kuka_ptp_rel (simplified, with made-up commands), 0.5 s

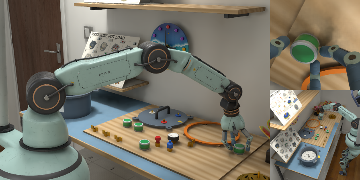R joints 30 66 51 7 46 -128, 631 -354 36, 21 -7 -98, -7 99 -8, 43, tips 0 -54 146, 15 9 147, -15 9 147. Torso joints 313. Base. Camera -560 -896 658, 70 65 -29, 68 -74 0

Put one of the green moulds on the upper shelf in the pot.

PTP_REL {A1 0.00, A2 0.15, A3 -0.26, A4 -0.01, A5 0.12, A6 0.02}
GRIP(35.4)
SET_thumb({thumb_x 0.0, thumb_y 7.2, thumb_z 0.0})
SET_index({index_x -2.5, index_y -1.4, index_z -0.3})
SET_middle({middle_x 1.8, middle_y -2.0, middle_z 0.0})
